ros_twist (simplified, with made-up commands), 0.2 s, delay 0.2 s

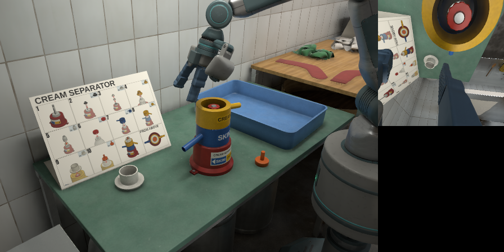R 519 382 269, 16 32 -93, -89 45 1, 82. Base. Camera 36 1102 637, 50 -73 -47, -83 -56 0

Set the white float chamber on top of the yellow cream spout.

twist: {linear: {x: 0.101, y: 0.197, z: -0.156}, angular: {x: 0.15, y: -0.09, z: -0.56}}
gripper: {position: 0.082}
cmd_vel: {linear: {x: 0.000, y: 0.000}, angular: {z: 0.00}}
